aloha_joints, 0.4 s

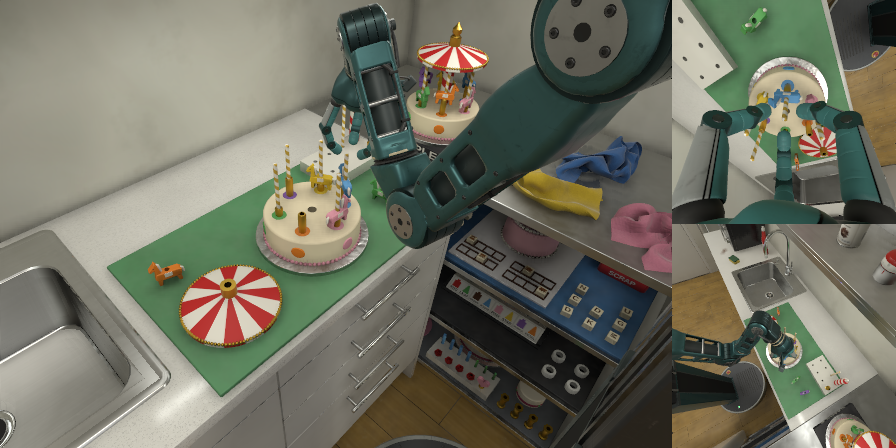R joints 13 22 124 -26 -110 -151, 465 -127 219, 9 3 -100, -54 84 -2, 35, tips 0 -26 152, 22 13 152, -22 13 152. Torso joints 828. Base. Camera -10 409 654, 52 -54 -66, -71 -70 2
[0.224, 0.383, 2.169, -0.452, -1.912, -2.629, 0.24, 0.000, -0.026, 0.152, 0.022, 0.013, 0.152, -0.022, 0.013, 0.152, 0.828, 0.000, 0.000, 0.000]

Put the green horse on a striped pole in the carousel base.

[0.289, 0.404, 2.029, -0.505, -1.837, -2.600, 0.24, 0.000, -0.026, 0.152, 0.023, 0.014, 0.152, -0.023, 0.014, 0.152, 0.828, 0.000, 0.000, 0.000]
